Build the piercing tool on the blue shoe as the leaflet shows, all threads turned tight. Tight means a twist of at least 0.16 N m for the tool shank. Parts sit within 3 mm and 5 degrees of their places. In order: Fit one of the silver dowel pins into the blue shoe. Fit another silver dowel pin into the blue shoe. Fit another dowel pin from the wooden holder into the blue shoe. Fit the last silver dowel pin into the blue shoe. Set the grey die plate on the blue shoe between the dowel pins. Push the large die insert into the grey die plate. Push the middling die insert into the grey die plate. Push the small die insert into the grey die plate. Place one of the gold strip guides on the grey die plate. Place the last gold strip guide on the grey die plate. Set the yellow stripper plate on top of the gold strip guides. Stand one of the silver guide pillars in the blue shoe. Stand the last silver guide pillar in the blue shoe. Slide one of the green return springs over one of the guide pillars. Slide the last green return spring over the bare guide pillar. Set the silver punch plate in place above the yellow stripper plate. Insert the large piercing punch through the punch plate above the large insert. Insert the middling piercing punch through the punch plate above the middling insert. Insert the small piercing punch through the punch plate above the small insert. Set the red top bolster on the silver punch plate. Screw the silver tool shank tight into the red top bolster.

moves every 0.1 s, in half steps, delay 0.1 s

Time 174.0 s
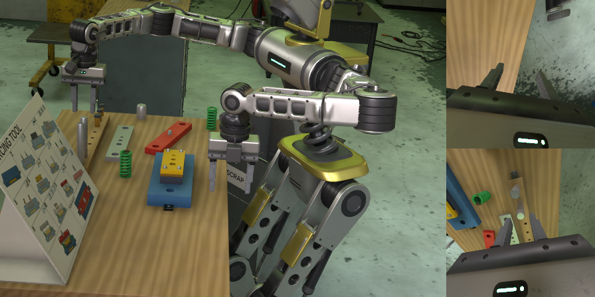C523 R419669699500600500400500499036e461615758 L518676610500600500600500501068e586614586

R500536500
R500544500
R500542500
R500534500
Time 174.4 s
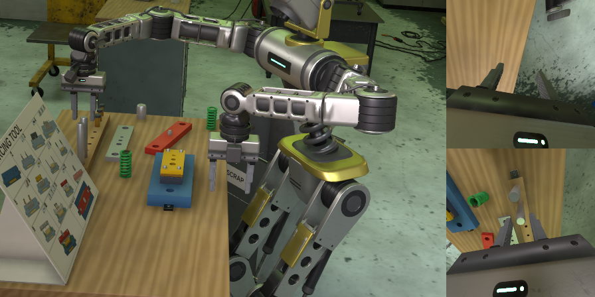C523 R419676699500600500400500499036e461619757 L518676610500600500600500501068e586614586

R500522500
R500512500
R500504500
hold
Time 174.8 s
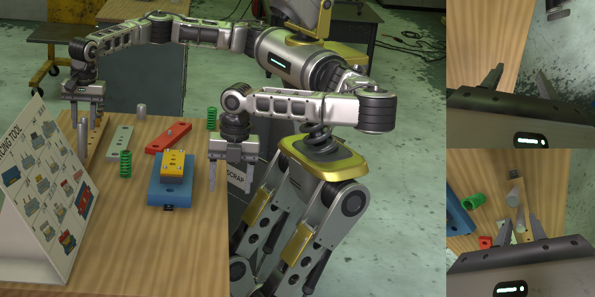C523 R419681699500600500400500499036e461621757 L518676610500600500600500501068e586614586

R500502500500500500474
hold
R500500500
hold
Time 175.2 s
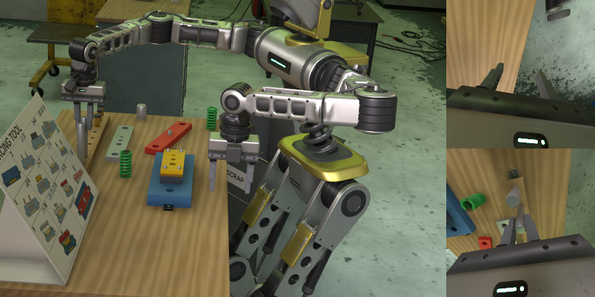C523 R419681699500600500400500499019e461621757 L518676610500600500600500501068e586614586

R500498500
R500488500
R500476500e501480498
R501456498
R507444500
